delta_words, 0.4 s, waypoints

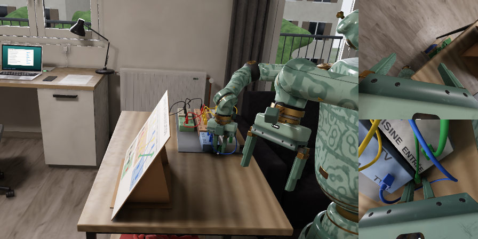R 193 559 1132, -2 100 -6, 93 0 -37, 22. L 213 345 600, -19 97 -16, -62 1 79, 110. Base. Camera 582, 2 36 93, 100 -6 0

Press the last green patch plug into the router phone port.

R up 1 close 15 L right 0 B500500500
